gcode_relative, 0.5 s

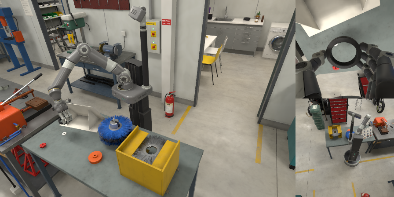R 583 -223 202, 1 -1 -100, -3 100 -1, 96, tips 0 -63 176, 30 48 178, 0 57 178, -30 48 178. Base. Camera 967 1183 1192, -59 -59 -55, -68 73 -4

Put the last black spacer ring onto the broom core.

G91 G1 X-58.9 Y88.0 Z56.7 A-0.1 B-0.3 C9.4 S81.2
